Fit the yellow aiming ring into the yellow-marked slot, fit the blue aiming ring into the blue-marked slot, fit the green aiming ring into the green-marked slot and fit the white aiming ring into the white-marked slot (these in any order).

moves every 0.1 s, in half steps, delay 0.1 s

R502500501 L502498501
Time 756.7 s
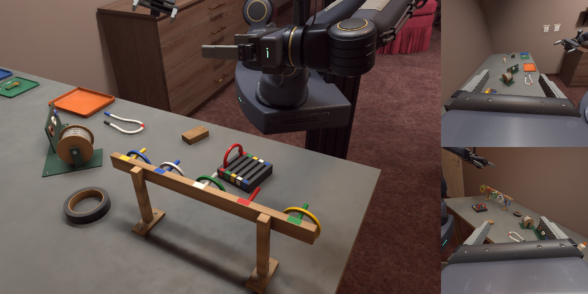C535 R446574546498511401407464498110e504518624 L501556416413511547549516586110e599537450

L501500503
L497502501501500498500
L493506501504498495500
L488510502507498490500e481480503
L483516504511498485500e472470503
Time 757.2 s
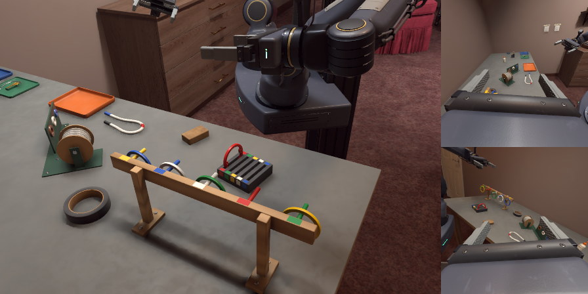C535 R446574546498511401407464498110e504518624 L500557416413512547548513587110e597535450

R499498502 L480520502512496483500e466466503
L478526501513494480500e459462504
L476530500515492476500e451458507
L474536500517490470500e440454509
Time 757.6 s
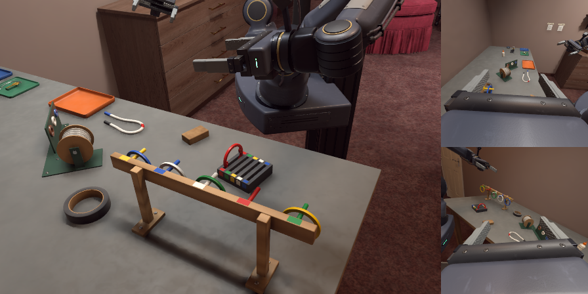C535 R446574546498511401407464498110e504518624 L496561416413518546547501588110e591530450

L475542498520488469500e432452512
L476544496519484467500e425452513
L478548495518482464500e418452519
L483550493519478462500e410454522
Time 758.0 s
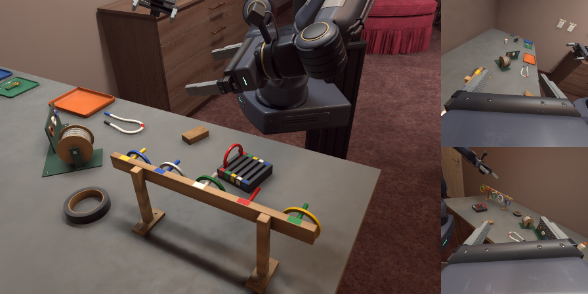C535 R446574546498511401407464498110e504518624 L490569416415532542537479591110e577520453

L487552490517474461500e402460525
L493552486515472461500e395464531
L498550484512470462500e392472532
L504546480510466463500e386478536
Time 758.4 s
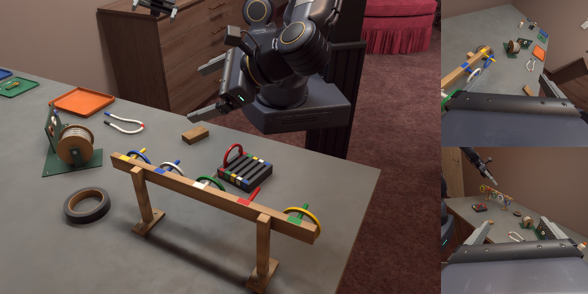C535 R446574546498511401407464498110e504518624 L487582413421553531508459591110e552510460

L510542478507462464500e385486539
L515536476504462465500e386496542
L517530475500462465500e385504544
L521520472496462468500e391512544
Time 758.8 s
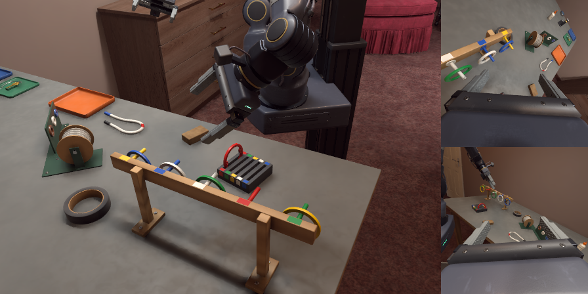C535 R446574546498511401407464498110e504518624 L489590408432572513472458586110e528509469

L523514473495462472500e395520546
L524506475491464474500e401528547
L521498476488466477500e408532545
L520492478486468481500e416534544
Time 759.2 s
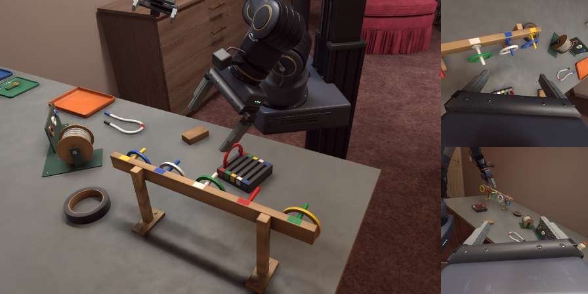C535 R446574546498511401407464498110e504518624 L493593403445583495446469578110e512512476

L520488480485470485500e424538539
L517484481482472486500e431542540
L513482484483476488500e438542537
L510480487485480489500e450540531
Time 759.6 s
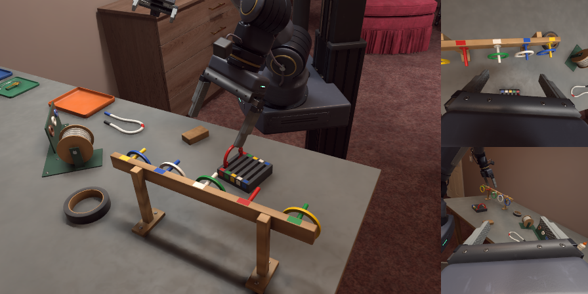C535 R446574546498511401407464498110e504518624 L496591398459588474426485566110e496520485

L509482489486482492500e458536527
L506482492487486494500e463532525
L504484495489488495500e471528518
L504486495491492496500e478522515
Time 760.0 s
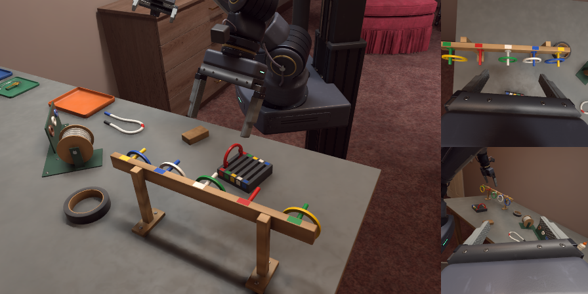C535 R446574546498511401407464498110e504518624 L498587396469586460418496557110e487528491

L503490497494494498500e487514510
Le493508506
hold
hold
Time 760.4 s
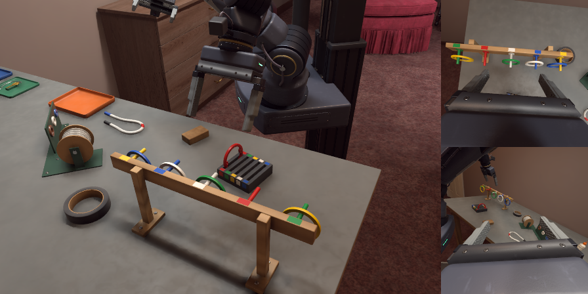C535 R446574546498511401407464498110e504518624 L498585395472585455415500552110e483531493

hold
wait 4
L502510494499500502470
L500524489
L499536482
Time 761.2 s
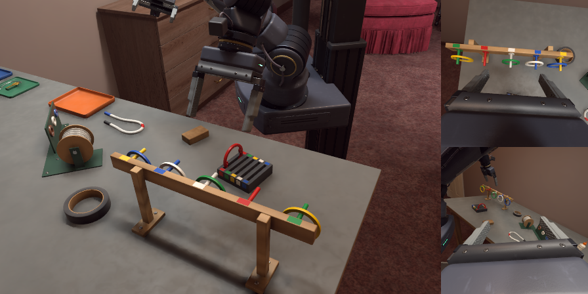C535 R446574546498511401407464498110e504518624 L498586395472585455415500553108e484531492

L496544479
L497548477
L497550477498498499500
L498550475e488516468
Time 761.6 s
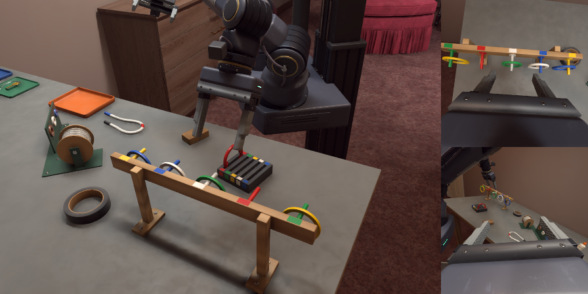C535 R446574546498511401407464498110e504518624 L497595391472585455415500553080e483532488

L495550476e488516467
L495548476e491516466
L495546476
L492544477
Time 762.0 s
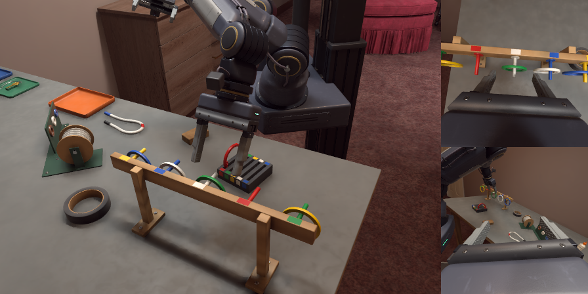C535 R446574546498511401407464498110e504518624 L495607385473585454415500552080e480535479

L489538480
L491528485
L496518489
hold
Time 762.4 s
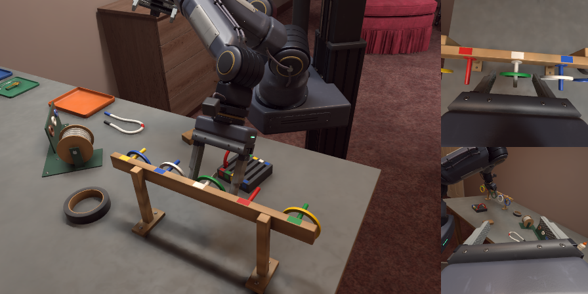C535 R446574546498511401407464498110e504518624 L493614381473585454415500552080e479538474

hold
hold
L502498501500500500482
hold
hold
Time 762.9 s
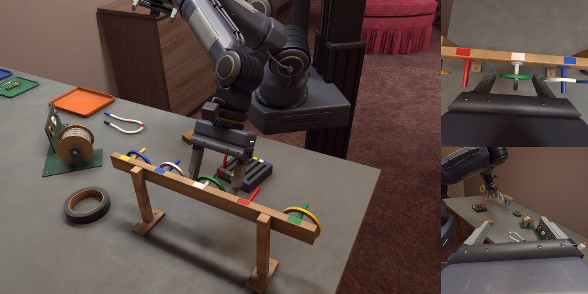C535 R446574546498511401407464498110e504518624 L493615380473585454415500552080e479538474

hold
hold
hold
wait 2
L506490507500500500490
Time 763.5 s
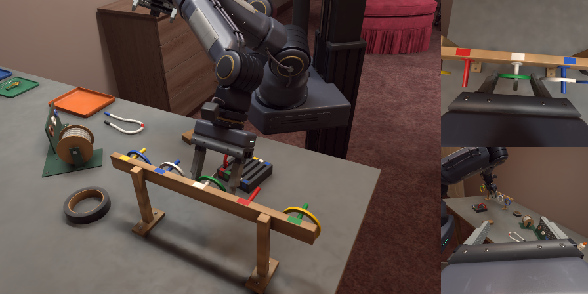C535 R446574546498511401407464498110e504518624 L493615380473585454415500552069e479538474

L512482518
L523480538e504486530
L530484552e507482538
L529490554499512502500e515476526
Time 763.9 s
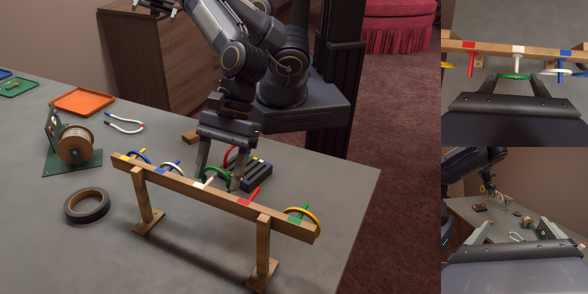C535 R446574546498511401407464498110e504518624 L497612387473585454415501552069e481535480

L527492549500524500500
L520496539502532501500
L512498532502536501500
L510498528500540500500
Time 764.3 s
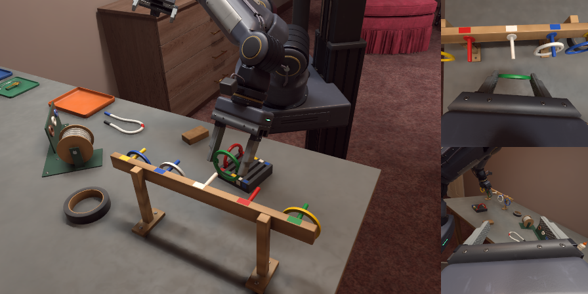C535 R446574546498511401407464498110e504517624 L501611396463584461427500569069e487528480

L510496528500540500500
L510496528500540500500
L507498529500538500500
L507498529500540500500
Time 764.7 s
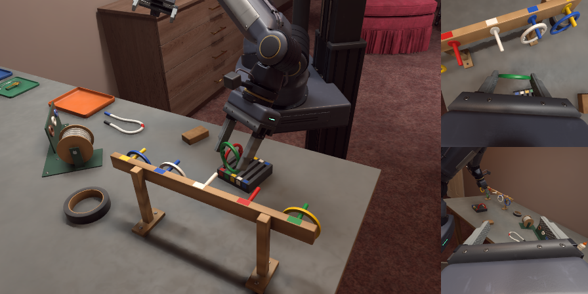C535 R446574546498511401407464498110e504517624 L502610402454584473450501587069e494523476

L507498529502538501500e525486483
L507498529502538501500
L507498529500538500500
L507498529500540500500
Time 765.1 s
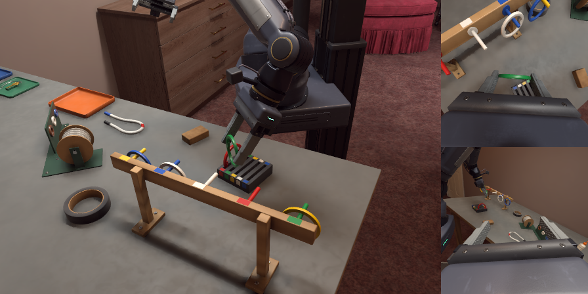C535 R446574546498511401407464498110e504518624 L504610408448585487477500597069e500519472

L507498529500540500500
L507498529500538500500
L507500529500538500500
L507500529501538498500
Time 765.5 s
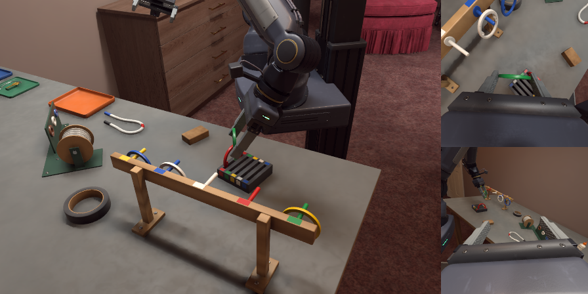C535 R446574546498511401407464498110e504518624 L505610413447585500501500600069e504517470

L507502529500540500500
L507502529500538500500
L506504531502538501500
L506504531500540500500
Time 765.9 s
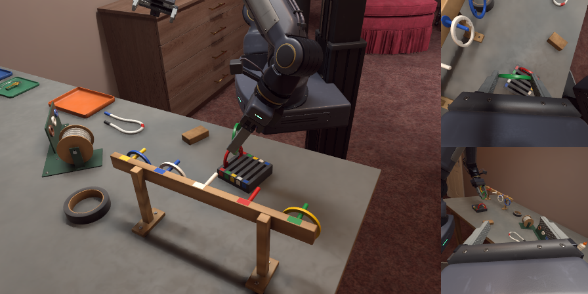C535 R446574546498511401407464498110e504518624 L506611420450585517533500595069e510515467

L507504529500540500500e508500492
L508506527500538500500e503500493
L508508527501538498500
L507506525500532500500
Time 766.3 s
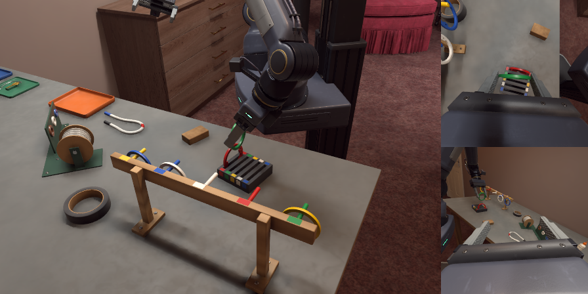C535 R446574546498511401407464498110e504518624 L507612425456585529555500583069e511515466

L506506520500522500500
L503502512500512500500
L502500505
hold
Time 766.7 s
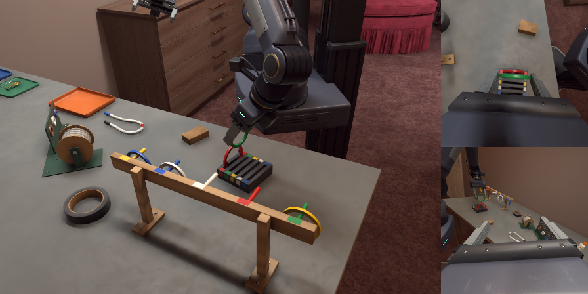C535 R446574546498511401407464498110e504518624 L508613428461585535567500575069e512515466

hold
L502512501
L499524502
L499540502
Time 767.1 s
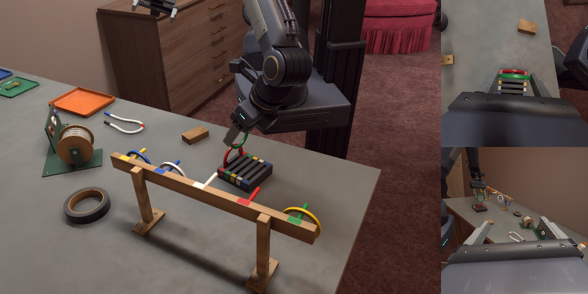C535 R446574546498511401407464498110e504518624 L508615428461585535567500575069e512515465

L501550503499500502500
L502550501
L503544499
L502532501
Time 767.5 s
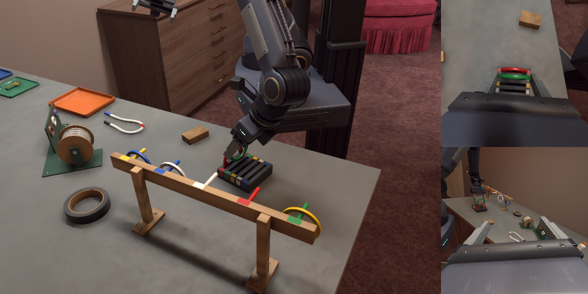C535 R446574546498511401407464498110e504518624 L507625429460584536567500574069e510518459

L502524501
L502520501
L502518501
L502516501e485514489
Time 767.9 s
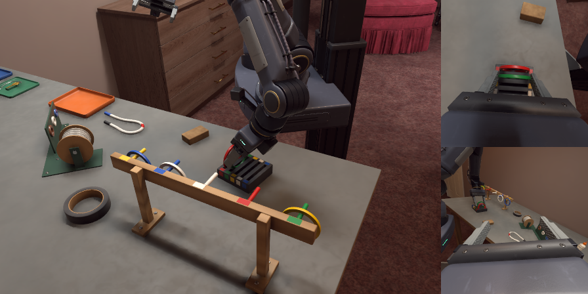C535 R446574546498511401407464498110e504518624 L507630429460585535567500575069e508522454

L502512501
L502506501
hold
hold
L502502501500500500512
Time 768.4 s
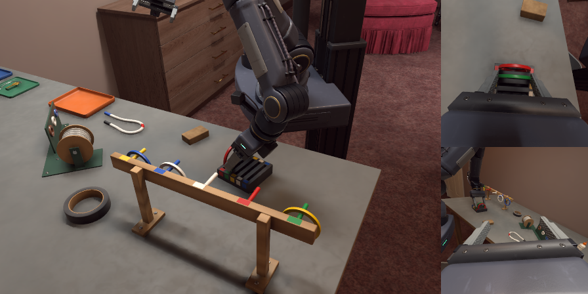C535 R446574546498511401407464498110e504518624 L507632429460584536567500575069e506524452

hold
hold
hold
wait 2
L502490501
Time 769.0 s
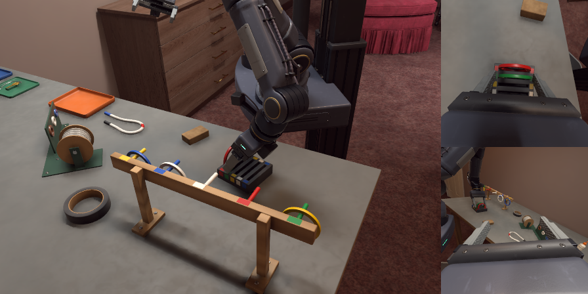C535 R446574546498511401407464498110e504518624 L507633429460584536567500575081e505524452

L502478501
L500456500
L503432499e529460548
L504416495500492500500e534458556
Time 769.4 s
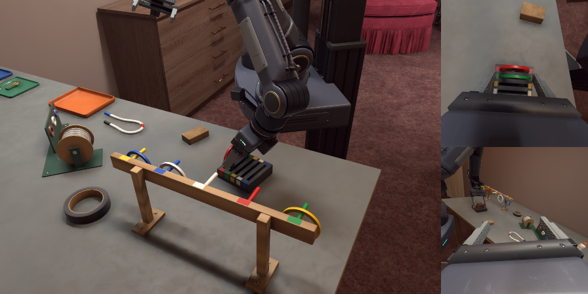C535 R446574546498511401407464498110e504518624 L507627429460585535567500575081e510519458

L508418486500480500500e530466552
L512432477502470501500
L518446469502464501500
L522462459500460500500
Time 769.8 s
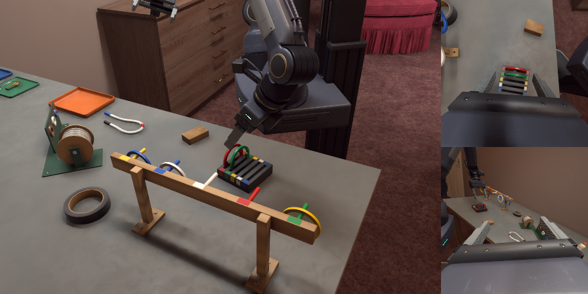C535 R446574546498511401407464498110e504518624 L509612426456585530557501582081e514514466

L524474454500460500500
L526482450500458500500
L527488448500460500500
L527490448500460500500
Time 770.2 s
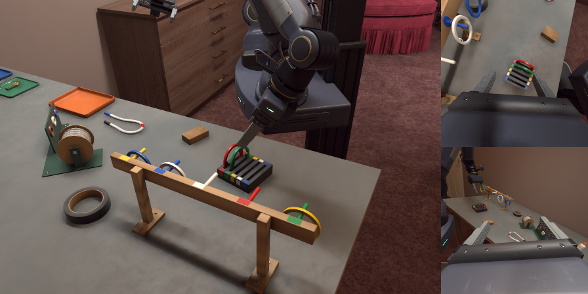C535 R446574546498511401407464498110e504518624 L514606415449585514527500596081e514514465

L529492447500460500500
L529492449500460500500
L529492449500460500500
L527490448500460500500
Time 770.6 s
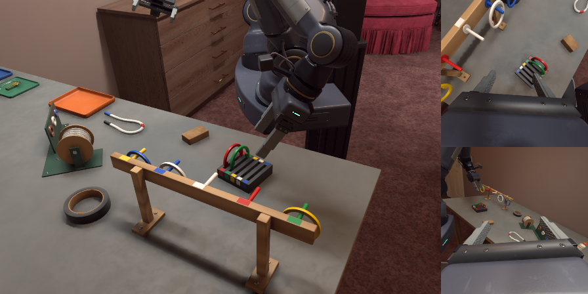C535 R446574546498511401407464498110e504518624 L519604405447585501501500600081e515515462

L529492449500460500500
L529492449500460500500
L529490447498460499500
L527492448498460499500
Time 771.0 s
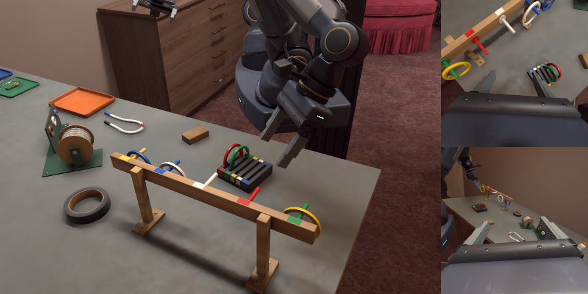C535 R446574546498511401407464498110e504518624 L524603394449585486472499596081e515516459

L527494448500458500500
L527494448500460500500e482516481
L526496446498460499500e478520480
L524498445498460499500
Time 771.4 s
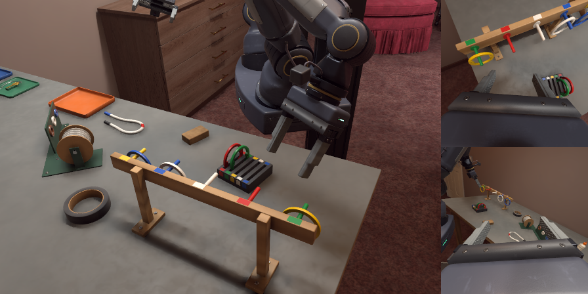C535 R446574546498511401407464498110e504518624 L530601381457585470443499582081e512519455

L521502446500460500500
L521504446500460500500
L519506447500462500500
L515504456498470499500
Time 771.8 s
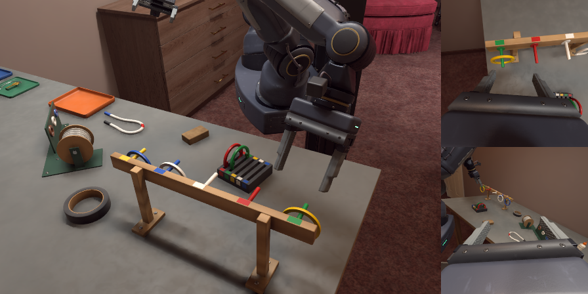C535 R446574546498511401407464498110e504518624 L533602371466585460424499565081e509523451

L508504471498480499500
L505502483
L505500493500496500500
L504498500
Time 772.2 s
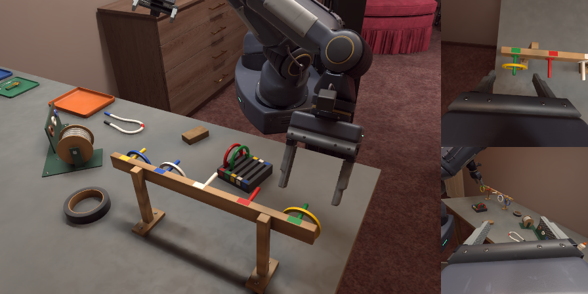C535 R446574546498511401407464498110e504518624 L535603364473585455414500552081e506527448

hold
hold
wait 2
L501496503
hold
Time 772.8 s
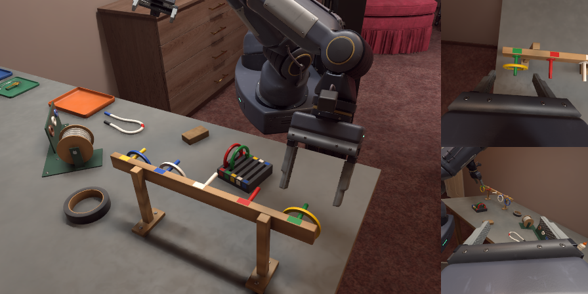C535 R446574546498511401407464498110e504518624 L535603364473585455414500551081e506527448

hold
hold
L499508497e494508493
L495518491e492514488
L489534484e494520480
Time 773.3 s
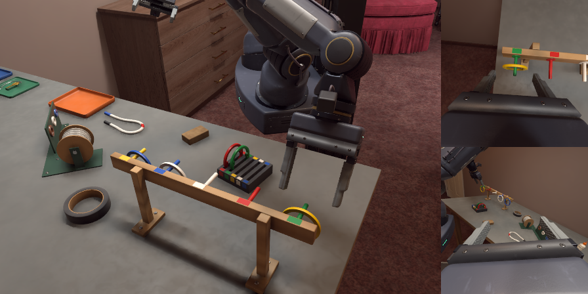C535 R446574546498511401407464498110e504518624 L535604363473585455414500551081e506527448

L487542479497500501500e493524475
L487540479
L490534483
L494522489
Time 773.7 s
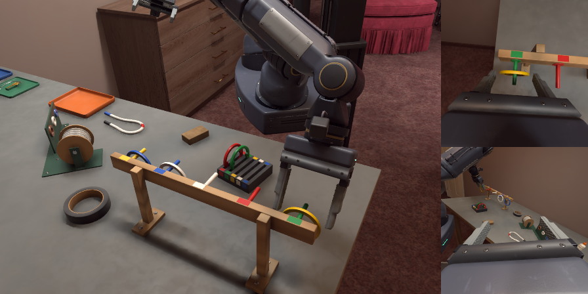C535 R446574546498511401407464498110e504518624 L532612359473585454414500551081e504532443

L498514495
L499504497
hold
hold
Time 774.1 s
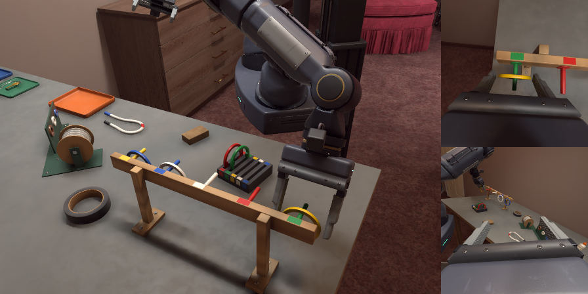C535 R446574546498511401407464498110e504518624 L531615357473585454414500551081e503534441

L501498503500500500481
hold
hold
hold
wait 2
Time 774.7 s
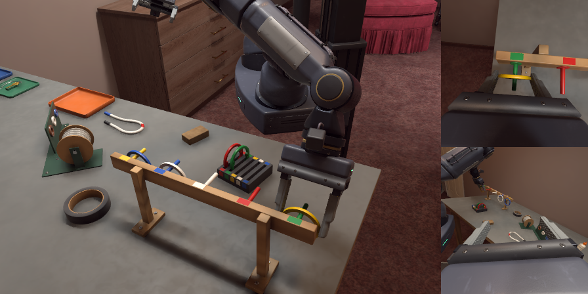C535 R446574546498511401407464498110e504518624 L531615357473585454414500551069e503534441

hold
L504498502500500500490
hold
L502498501
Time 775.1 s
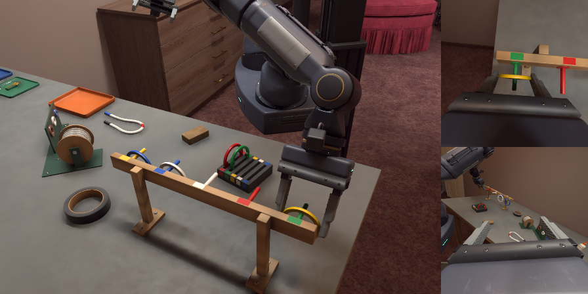C535 R446574546498511401407464498110e504518624 L531615357473585454414500551069e503534441

hold
L501496503
L505488509
L512482518
L524480541
L534484563500504500500e516466529
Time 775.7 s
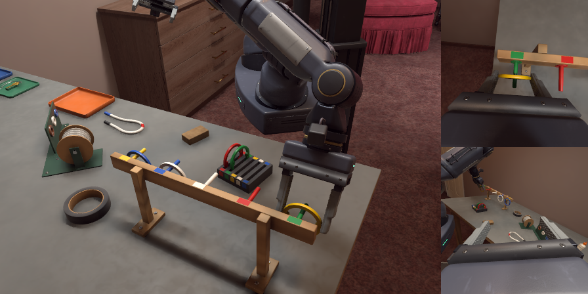C535 R446574546498511401407464498110e504518624 L532613359473585454414500551069e504532442

L529488574499514502500e522464529
L515492572502526501500
L500494561502534501500
L488496554500538500500
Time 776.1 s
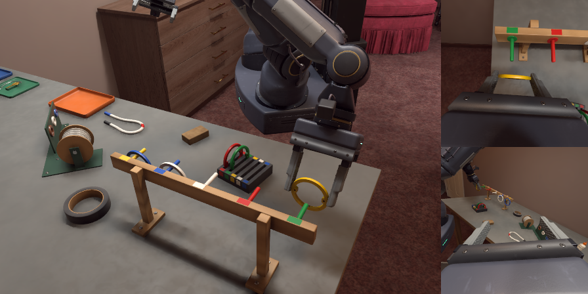C535 R446574546498511401407464498110e504518624 L537611374467585458421500562069e510523449

L482498547500540500500
L476498544500540500500
L477498542502540501500e514490508
L477498542502540501500e512492507
